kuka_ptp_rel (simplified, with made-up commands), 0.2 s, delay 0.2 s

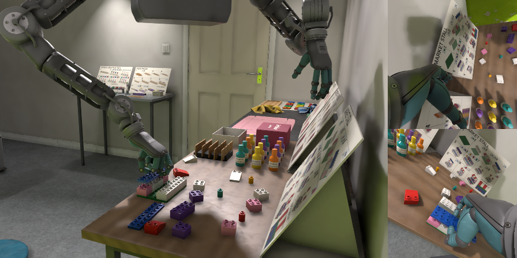R joints 8 56 -78 108 -15 -25 53, 245 -162 38, 1 0 -100, 70 72 1, 15, tips 17 26 107, 18 68 107, 6 44 63, -10 42 56. L joints -18 53 2 139 46 -96 36, 302 305 308, -46 0 -89, -89 0 46, 96, tips 15 12 123, 21 -106 124, 4 -106 125, -13 -107 122. Torso joints 564. Base. Camera 1121 -364 390, -91 34 -22, 34 94 2

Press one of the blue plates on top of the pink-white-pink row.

R: PTP_REL {A1 1.30, A2 -0.11, A3 -1.04, A4 -1.14, A5 1.96, A6 1.62, A7 -0.76}
R: GRIP(0.0)
L: PTP_REL {A1 0.08, A2 -0.01, A3 -0.05, A4 -0.02, A5 0.00, A6 -0.01, A7 0.00}
